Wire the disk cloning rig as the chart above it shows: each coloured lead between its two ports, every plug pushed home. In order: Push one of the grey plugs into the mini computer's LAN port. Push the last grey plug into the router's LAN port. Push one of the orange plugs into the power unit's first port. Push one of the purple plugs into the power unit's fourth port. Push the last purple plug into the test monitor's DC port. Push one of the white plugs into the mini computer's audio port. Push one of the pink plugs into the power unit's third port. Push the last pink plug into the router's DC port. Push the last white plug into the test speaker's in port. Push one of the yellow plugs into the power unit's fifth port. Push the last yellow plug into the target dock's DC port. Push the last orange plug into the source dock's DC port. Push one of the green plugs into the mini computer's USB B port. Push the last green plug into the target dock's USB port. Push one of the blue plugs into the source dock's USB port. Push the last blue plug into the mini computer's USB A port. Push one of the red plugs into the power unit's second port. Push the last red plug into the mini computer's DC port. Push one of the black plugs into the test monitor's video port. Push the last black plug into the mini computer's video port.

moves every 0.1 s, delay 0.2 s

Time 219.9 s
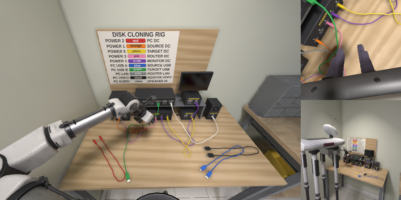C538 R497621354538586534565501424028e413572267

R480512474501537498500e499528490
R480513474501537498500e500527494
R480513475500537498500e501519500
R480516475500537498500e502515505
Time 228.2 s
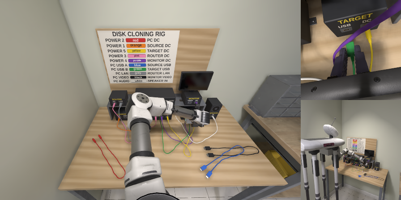C538 R566657387499578563600500502016e486575333

hold
hold
R500500505501501501500
R500500509502501502500
R500500511
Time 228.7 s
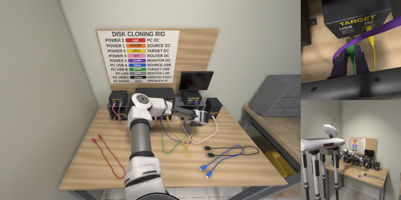C538 R565659389498578562600500503016e485576333

R500500510
R499500509
R499500508
R499500509
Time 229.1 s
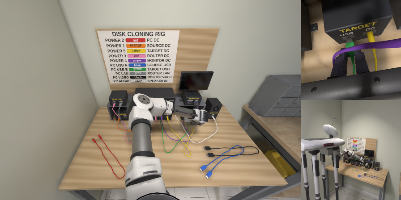C538 R565658393497577564600502502016e487576333

R500500510e504500501
R500500512e505499501
R500501514
hold
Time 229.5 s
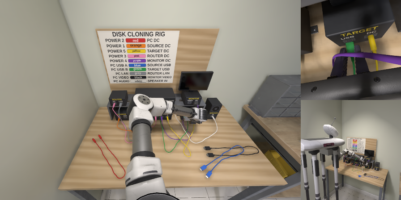C538 R565659395497578563600502502016e487577334

hold
R499500504
R499500500503500499512
R499499499
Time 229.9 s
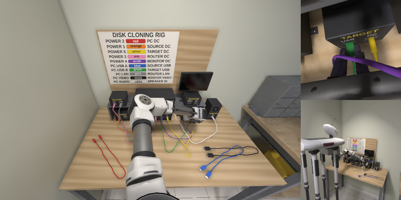C538 R565659396497578562600502502016e488577334

hold
hold
hold
R500501500
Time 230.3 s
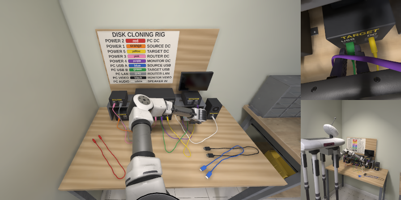C538 R565659395498577564600501501024e487577334

R500500498
R500494491
R500486481e495486498
R501475467e494479497
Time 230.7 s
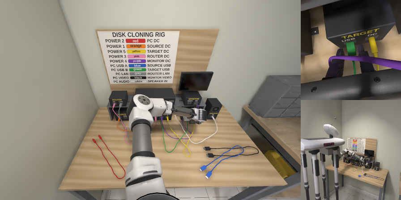C538 R565659395498577564600501502028e487577334

R502467456500500501500e493475496
R502464452e492474495
R501467456499502501500e492475494
R500473464499509500500e485477492
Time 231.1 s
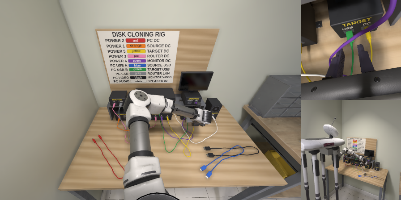C538 R565652386498577564600501502028e484570332

R500479471500517500500e477480490
R501486475500527500500e467483487
R502491476500534500500e461488484
R503494479500539500500e458488481
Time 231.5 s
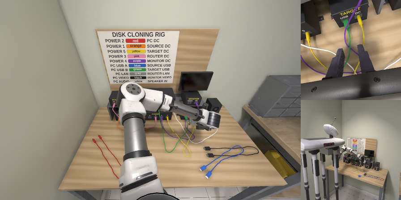C538 R565640370503577564600502494028e478560329

R503497481500540499500e456497480
R503498483500541499500e461502481
R503500483500540499500e467504483
R503500486500536499500e479498487
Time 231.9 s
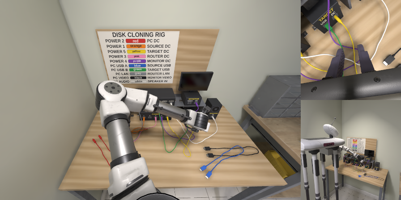C538 R567636360535577553582502443028e462556323

R503501487500532499500e492489491
R503500489500529499500e497489494
R503499490501528500500e493508498
R502500491501527500500e488532502
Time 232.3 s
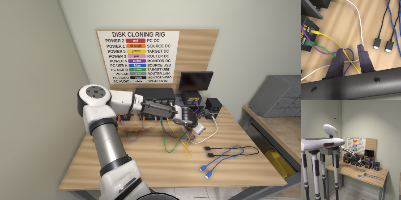C538 R568637353556577529545501411028e453555317

R502501489500529500500e485547504
R502502486500534500500e493554507
R503502484501538500500e504552510
R503503483501540499500e513544514
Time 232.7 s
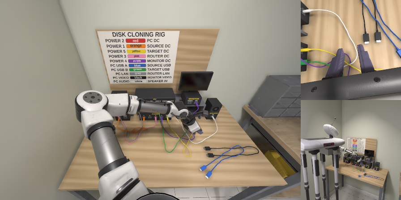C538 R568637349563578506508501400028e449564317

R504504483500541499500e523533516
R503504483500541500500e531524518
R503505483501541500500e537517519
R503505483501541500500e540511518
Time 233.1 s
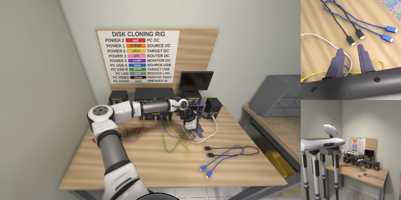C538 R570637342557577472456501410028e453581322

R503506483501541500500e545508518
R503506484501540501500e546503516
R503507484501540500500e548502514
R503506484501540500500e547499511
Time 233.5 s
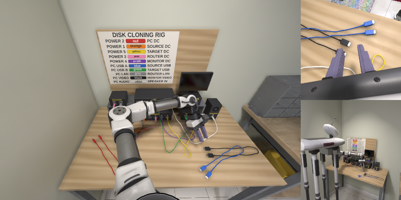C538 R570640336537577448418501443028e469588329

R502507483501540500500e548500509
R502508484501540501500e547500506
R502508484501540500500e546498504
R502509484501540500500e544484502
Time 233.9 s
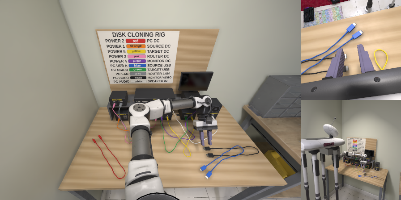C538 R572642330504577437400501495028e487588334

R502510483501540500500e544474500
R501511483501540500500e542477498
R501513482501538500500e535488496
R500518481501534500500e529495496
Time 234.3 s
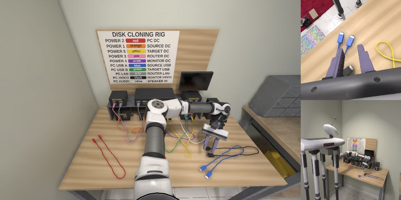C538 R572646323466578447416500554028e505583334

R499522481500527500500e523499495
R497521486500516500500
R496521491500507500500
R498510496
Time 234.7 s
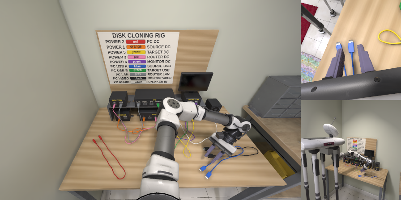C538 R572653316445578469450500587028e518580333

hold
hold
hold
R496507500
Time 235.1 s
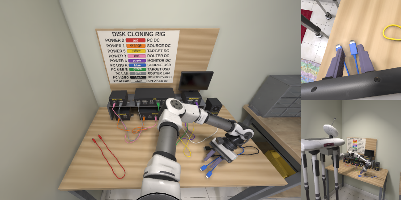C538 R571657313443577472456500590028e519581333

R492515499
R492522499e495509500
R496522499e499509500
R498519500e502508499
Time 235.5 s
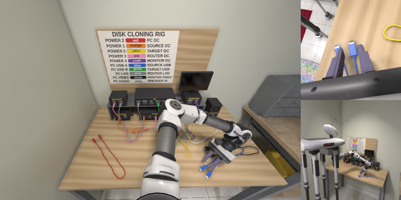C538 R570659313443577472456500590028e518583333

R499516500500499500500
R500506501
hold
R500503499500500499472
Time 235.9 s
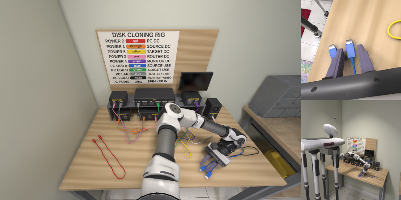C538 R569667313443577472456500590028e518587333

hold
hold
hold
hold
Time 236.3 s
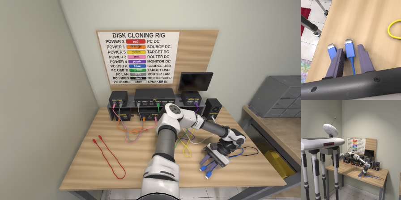C538 R569669313444578472455500589027e518588333

hold
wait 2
R500493498
R500481498
R498463500500497500500e490479503
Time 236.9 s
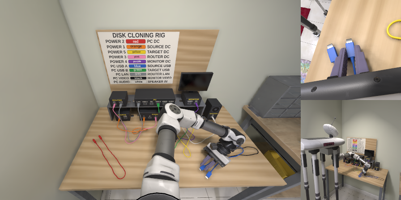C538 R569669313444578472455500589016e518588333

R495450501501494500500
R491443502501487498500e472466503
R487442503502480497500e461466502
R484446504502473497500e452467499
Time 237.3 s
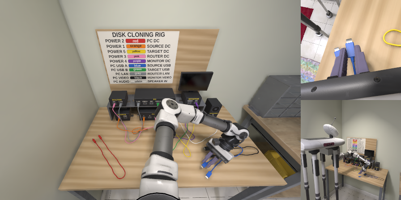C538 R568658313445578471453500588016e514581334

R481452505503470497500e449471496
R479460505503468498500e446474492
R477464506503466498500e442473487
R475469506503465498500e441475482
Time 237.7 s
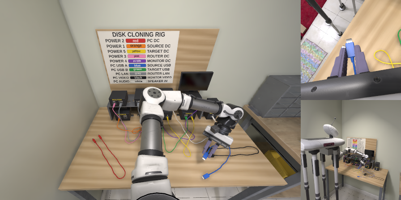C538 R562634314462582458426500567016e496567333

R473471507503465499500e441475477
R471474508504465499500e440488475
R470477509504465500500e439497472
R468480509504465500500e442505470
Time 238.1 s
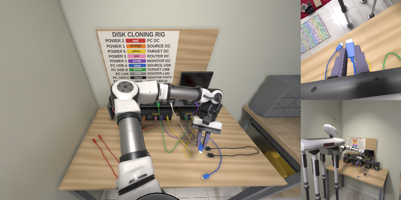C538 R552621317487586450403500525016e472557327

R466483510503465501500e444504465
R465485510503465501500
R464488510503466502500
R463490511503466502500e457501456
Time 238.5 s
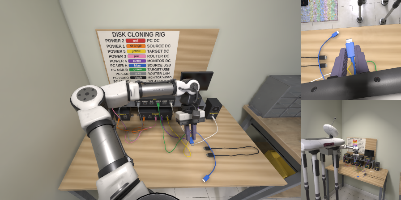C538 R540612320511589455403500476016e448556314

R463493512502465502500e461505456
R462495513501465502500e466499453
R462497512501465502500e472490450
R463499512500465501500e476490450
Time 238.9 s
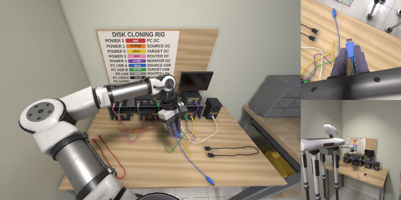C538 R525608325528591469425500434016e431556297

R463501513500465500500e480492451
R462504514500465500500e482501455
R462506514500465501500e483509459
R463507514500464500500e487505460
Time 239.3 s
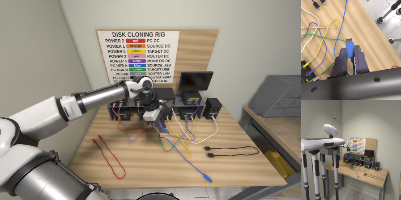C538 R512607329537591483460500408016e420553277

R464508514500464500500e493495462
R465510515500465500500e497488465
R465512515500465500500e498496472
R465514516500465500500e496504477
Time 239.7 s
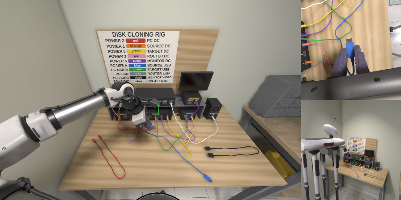C538 R497610335541591504509500400016e415554260

R466515516500464499500e498501480
R468516516501465498500e498502483
R469518516502465498500e498505486
R471520518504465497500
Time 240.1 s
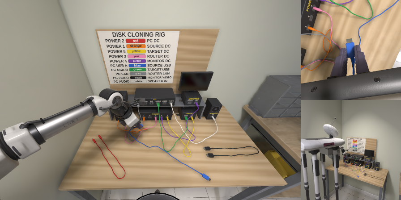C538 R481616342533591524560500420016e414554250

R471523519504466498500
R473527521505467498500
R474532524505469498500
R479536526506474498500
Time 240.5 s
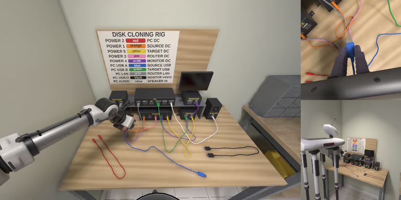C538 R469624349520589541590500457016e414554246

R484538528506479499500
R492536532507484500500
R496533538507489500500
R495533546506494500500e500540535
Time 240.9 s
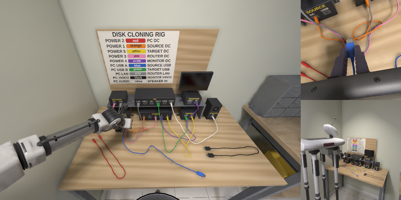C538 R460637359505585553600499492016e413560254

R490534550505498500500e505536537
R480529543504500501500e505524527
R473523531502500501500e503516514
R477515522e503510511
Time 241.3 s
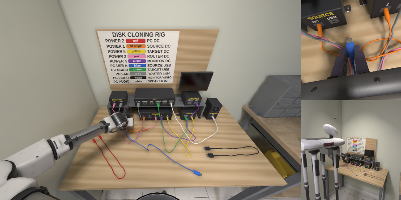C538 R458651376499580560600499502016e413575267

R486513517e502511511
R495507512e502505509
Re502503503
hold
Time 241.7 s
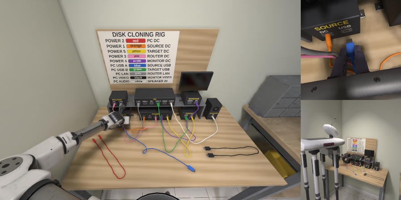C538 R449659386499579561600500502016e414580273

hold
hold
hold
R500502505
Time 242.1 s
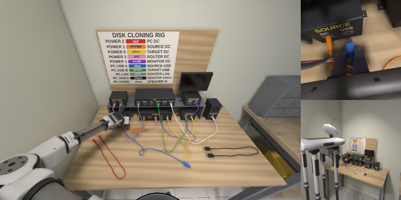C538 R449660387499579561600500502016e414582274

R501503509500500501500
R501503511
R500501509
R499500508
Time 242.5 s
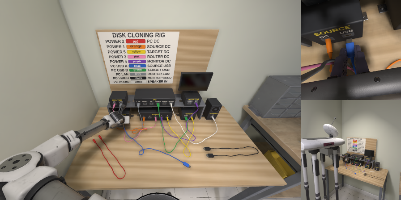C538 R449661389498579561600501502016e415582275

R500500507
R500500508
R500500509
R500500511
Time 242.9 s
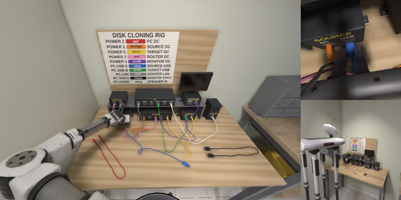C538 R449661392498579561600501502016e416583278

R500500512
R500500510
hold
hold
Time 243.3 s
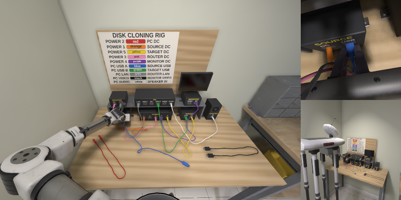C538 R449661394498580560600501502016e417583280

R500500504e499499499
R500499500502501500512
R500499499
hold
hold
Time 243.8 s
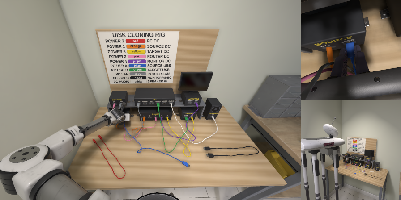C538 R449661393498580560600501502016e417581280

R500499499
R500495492
R500487482
R500476468
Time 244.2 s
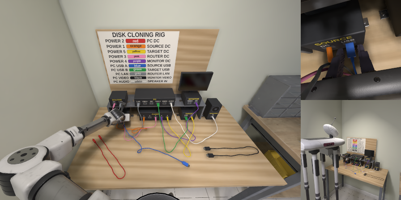C538 R449660393498579561600501501028e416581279

R501468458e490472462
R501463450e491466454
R502462448e494464450
R504467454499503500500
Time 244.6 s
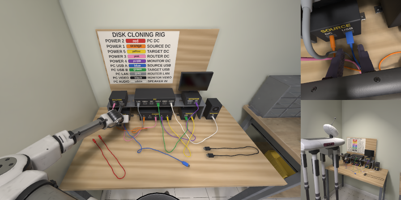C538 R449652382498579561600501502028e413575269

R508476463499506500500
R518485471499511500500
R529491474498515500500e504481485
R537496476497521500500e505479493
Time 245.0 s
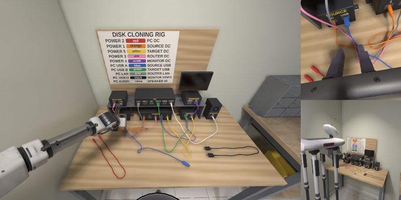C538 R451638364500579561600501498028e412563251

R540497477497526501500e502490494
R541499479497530501500e498505496
R541500480497531501500e497510500
R541502481497531501500e498509508
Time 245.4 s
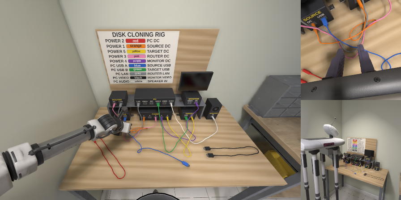C538 R462636355513581557597501477028e413556247

R541502481498531501500e498511512
R541503481498531502500
R540504481498531502500
R541505482498531503500e500516528
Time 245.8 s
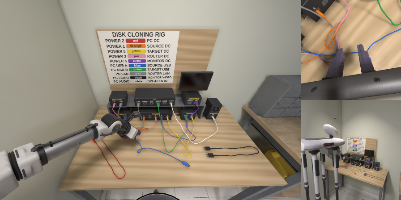C538 R478636347533583544579501439028e412560249

R541505482498531503500e502512532
R541505482499531503500e504510535
R541506482499530503500e507509539
R541508483499530503500e510511544
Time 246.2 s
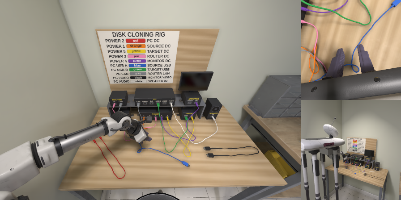C538 R497638338546586522541501409028e412566259

R540509483499530503500e514511547
R540510483500531503500e516509547
R540511482500530503500e523507550
R542514482501529503500e528509552
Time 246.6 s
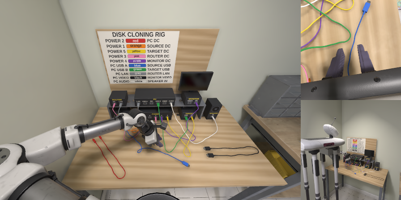C538 R513641331547588500500500400028e416570276

R544518482501526503500e530511551
R543524482501520502500e532513547
R539527483500514501500e531514540
R527526488500508500500
